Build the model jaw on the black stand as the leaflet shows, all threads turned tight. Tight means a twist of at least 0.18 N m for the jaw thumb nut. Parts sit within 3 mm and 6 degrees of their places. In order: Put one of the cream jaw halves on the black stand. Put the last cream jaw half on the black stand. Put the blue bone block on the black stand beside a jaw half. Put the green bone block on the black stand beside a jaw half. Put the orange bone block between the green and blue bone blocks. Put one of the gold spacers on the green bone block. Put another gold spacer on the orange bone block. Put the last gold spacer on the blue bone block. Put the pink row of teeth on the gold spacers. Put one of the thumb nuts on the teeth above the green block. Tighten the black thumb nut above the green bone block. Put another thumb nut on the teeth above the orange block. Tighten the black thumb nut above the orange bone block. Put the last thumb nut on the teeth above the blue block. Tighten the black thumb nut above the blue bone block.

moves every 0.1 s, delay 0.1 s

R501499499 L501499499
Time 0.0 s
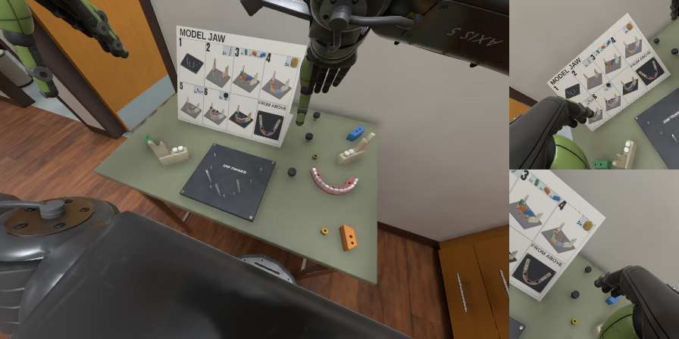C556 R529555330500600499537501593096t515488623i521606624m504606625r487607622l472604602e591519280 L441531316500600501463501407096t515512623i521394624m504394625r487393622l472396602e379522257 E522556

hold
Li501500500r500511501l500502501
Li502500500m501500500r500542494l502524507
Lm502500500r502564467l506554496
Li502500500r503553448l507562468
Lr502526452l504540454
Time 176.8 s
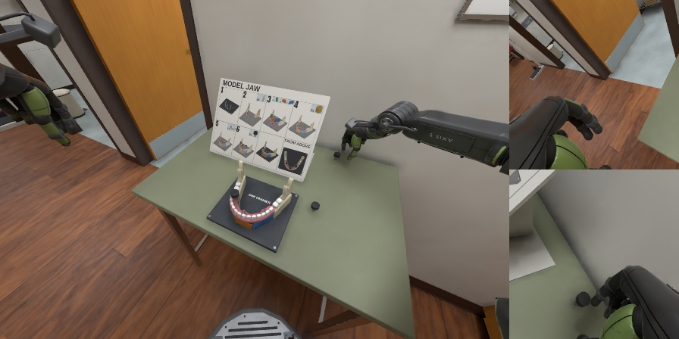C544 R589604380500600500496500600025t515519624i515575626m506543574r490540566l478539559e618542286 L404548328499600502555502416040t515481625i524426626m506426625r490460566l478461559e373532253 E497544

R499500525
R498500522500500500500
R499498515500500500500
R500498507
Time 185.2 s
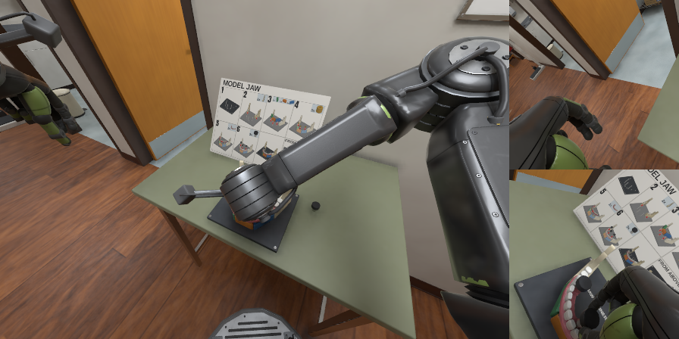C544 R496596317500600503496497600011t515529624i516564625m506545563r490543556l478541551e566520308 L404548328499600502555502416040t515481625i524426626m506426625r490460566l478461559e374532253 E497544

R503500500501501500500
R504501500
R503500500501500499500
R501499500
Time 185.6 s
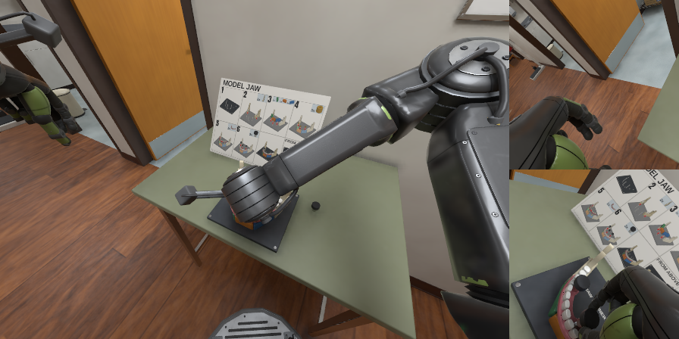C544 R496597317501600504497496600011t515529624i516564625m506545563r490543556l478541551e566520308 L404548328499600502555502416040t515481625i524426626m506426625r490460566l478461559e374532253 E497544

R499499499
hold
R500499498
R501499497
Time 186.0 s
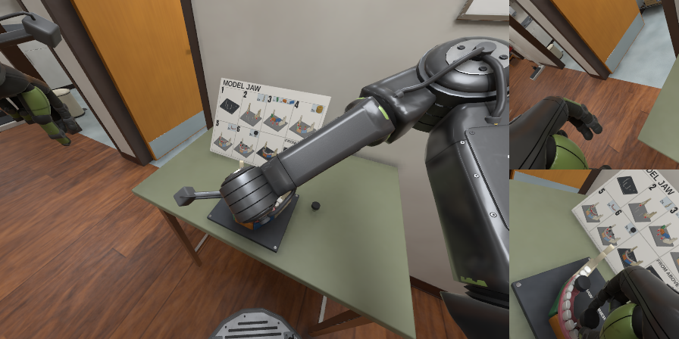C544 R496597317501600504496496600011t515529624i516564625m506545563r490543556l478541551e565520308 L404548328499600502555502416040t515481625i524426626m506426625r490460566l478461559e374532253 E497544

R502499498
R503500499
R502502499
R501503499
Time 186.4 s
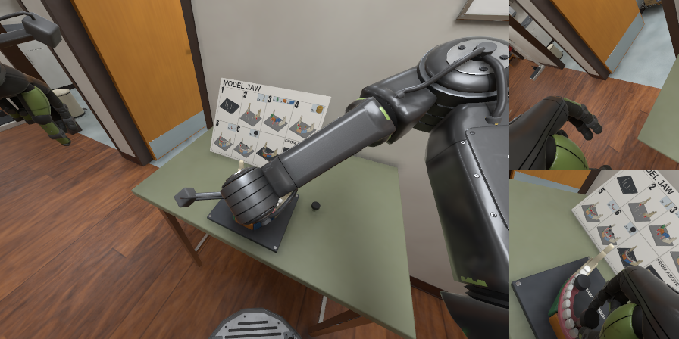C544 R496597317501600504496496600011t515529624i516564625m506545563r490543556l478541551e565520308 L404548328499600502555502416040t515481625i524426626m506426625r490460566l478461559e374532253 E497544

R501504500
R501504500
R501502499
hold
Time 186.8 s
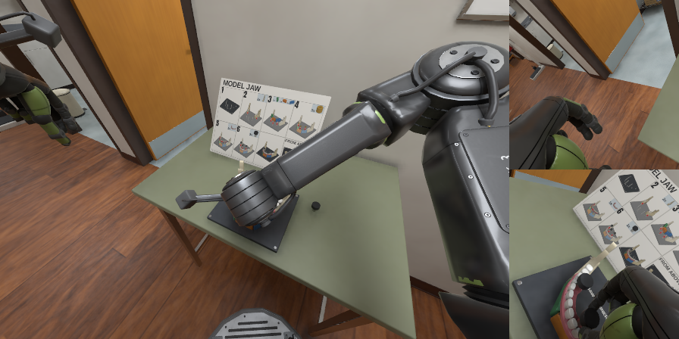C544 R496599317501600504496496600010t515529624i516564625m506545563r490543556l478541551e565521309 L405548328499600502555502416040t515481625i524426626m506426625r490460566l478461559e374532253 E497544

R502501499
hold
R501499499
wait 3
Rt502512497i501488497
Rt501505499i501495499
Rt500499500i500501500
Rt500497500i500502500
Ri500502500
hold
hold
R494499499498500501500t500499500m500499504r500500503l500499503
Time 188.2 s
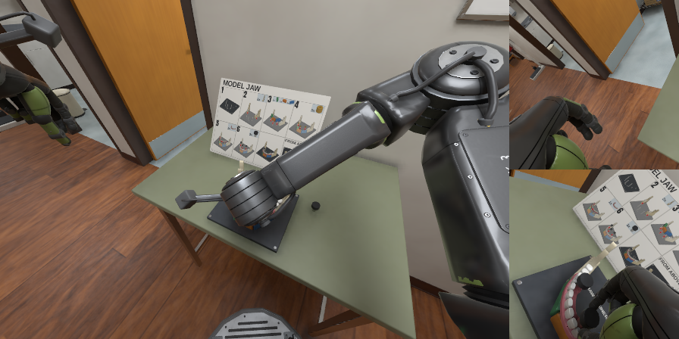C544 R496599317501600504496496600015t515526624i515567626m506545563r490543556l478541551e564521309 L405548328499600502555502416040t515481625i524426626m506426625r490460566l478461559e374532253 E497544

R486499499496500501500m500500506r500499503
R487499494496500501500m500500506r500498507l501498506
R496499487m500498504r500499504l501499503
R508499489i499500500m500499504
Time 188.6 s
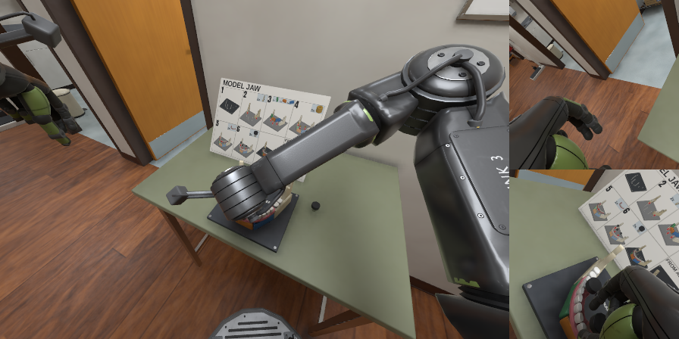C544 R492599316500600500496500600015t515526624i516568626m506544568r490541559l478540554e562522309 L404548328499600502555502416040t515481625i524426626m506426625r490460566l478461559e374532253 E497544

R518499497m500499504r500500502l500500502
R523499500m500500502
R528500498m500501502r500500502
R520500507i499491498r500500502l500500502
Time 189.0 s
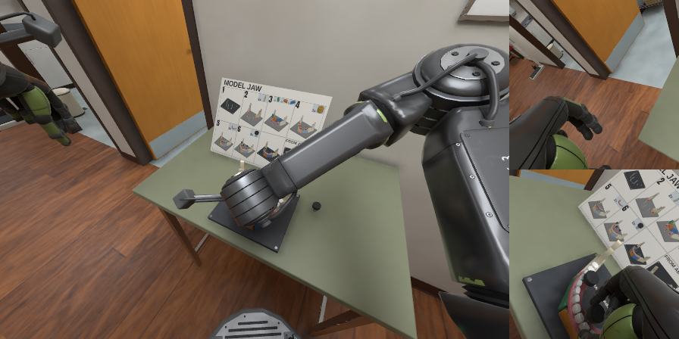C544 R497599314500600500496500600019t515526624i515575627m506543573r490541563l478539557e567522309 L405548328499600502555502416040t515481625i524426626m506426625r490460566l478461559e375532253 E497544

R507499523i500492498
R492499521i500498499
R483500507i500501500r500499501l501500501
R479500499
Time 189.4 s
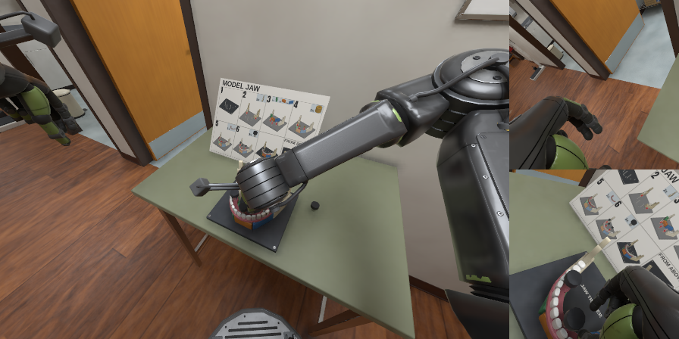C544 R499599321500600499496501600015t515525624i515567625m506543574r490541565l478539559e571523309 L404547328498600502555503416040t515481625i524426626m506426625r490460566l478461559e373532253 E497544

R478499500
R484499490t511507500
R494499476t510511499
R508499478t503505500
